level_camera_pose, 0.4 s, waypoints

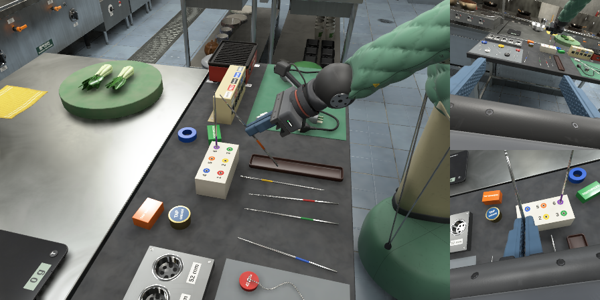R 56 466 647, -76 62 19, 24 0 97, 4. L 814 354 224, -97 11 23, 23 1 97, 110. Camera 677, -1 63 77, 100 1 0
R514617412424562519524500597004 L703588306403511523523501597110

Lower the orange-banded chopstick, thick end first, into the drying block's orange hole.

R500617422404515524524500597000 L703589306403511523523502597110
